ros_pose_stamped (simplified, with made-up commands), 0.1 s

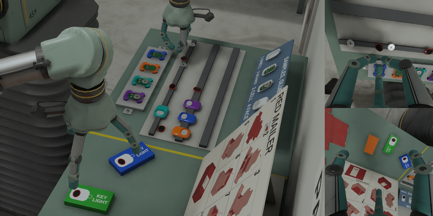R 464 -410 221, 0 0 -100, 0 100 0, 142, tips 0 -82 147, 71 41 147, -71 41 147. L 412 232 44, 0 0 -100, 65 -76 0, 14, tips 0 15 146, 13 -7 147, -13 -7 146. Camera 821 -1009 946, -26 70 -66, 93 36 2
right_pose: {position: {x: 0.4643, y: -0.4101, z: 0.2206}, orientation: {x: -0.001, y: -1.000, z: -0.001, w: 0.001}}
right_gripper: {position: 0.1421}
right_thumb: {thumb_x: 0.0000, thumb_y: -0.0818, thumb_z: 0.1467}
right_index: {index_x: 0.0707, index_y: 0.0408, index_z: 0.1467}
right_middle: {middle_x: -0.0707, middle_y: 0.0408, middle_z: 0.1467}
left_pose: {position: {x: 0.4118, y: 0.2320, z: 0.0440}, orientation: {x: 0.938, y: 0.346, z: -0.002, w: 0.001}}
left_gripper: {position: 0.0139}
left_thumb: {thumb_x: 0.0000, thumb_y: 0.0149, thumb_z: 0.1465}
left_index: {index_x: 0.0129, index_y: -0.0073, index_z: 0.1467}
left_middle: {middle_x: -0.0132, middle_y: -0.0072, middle_z: 0.1465}

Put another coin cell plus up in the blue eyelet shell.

right_pose: {position: {x: 0.4642, y: -0.4100, z: 0.2206}, orientation: {x: -0.001, y: -1.000, z: -0.001, w: 0.002}}
left_pose: {position: {x: 0.4227, y: 0.2727, z: 0.0422}, orientation: {x: 0.833, y: 0.553, z: -0.001, w: -0.004}}
left_thumb: {thumb_x: 0.0000, thumb_y: 0.0144, thumb_z: 0.1464}
left_index: {index_x: 0.0125, index_y: -0.0071, index_z: 0.1462}
left_middle: {middle_x: -0.0136, middle_y: -0.0073, middle_z: 0.1466}
